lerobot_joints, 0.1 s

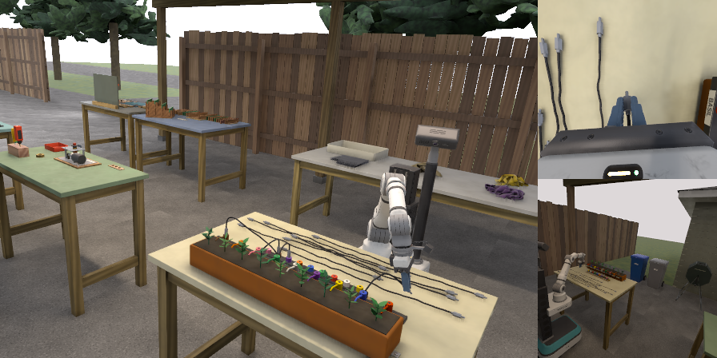R joints -28 33 68 15 75 103, 598 347 85, -4 26 -97, 98 20 1, 12. Torso joints 307. Base. Camera 1868 740 816, -74 -61 -29, -65 76 6
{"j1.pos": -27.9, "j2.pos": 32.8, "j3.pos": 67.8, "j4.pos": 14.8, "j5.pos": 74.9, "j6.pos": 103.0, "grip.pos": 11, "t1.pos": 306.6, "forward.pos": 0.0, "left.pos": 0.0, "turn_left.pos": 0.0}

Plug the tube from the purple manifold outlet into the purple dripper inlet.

{"j1.pos": -26.6, "j2.pos": 34.5, "j3.pos": 62.1, "j4.pos": 9.1, "j5.pos": 81.9, "j6.pos": 95.8, "grip.pos": 0, "t1.pos": 306.6, "forward.pos": 0.0, "left.pos": 0.0, "turn_left.pos": 0.0}
